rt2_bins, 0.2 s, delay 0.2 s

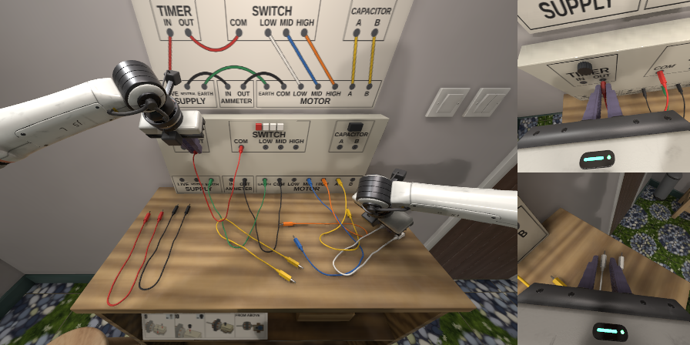R 517 -392 877, 29 -58 -76, -90 -45 0, 27. L 636 207 1076, 64 2 -76, 2 -100 0, 12. Base. Head 1 35. Camera 157 2 1322, 82 1 -57, 2 -100 0

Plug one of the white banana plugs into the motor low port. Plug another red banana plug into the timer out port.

0 128 128 128 128 128 128 201 128 128 128 128 128 128 255 128 128 128 128 128
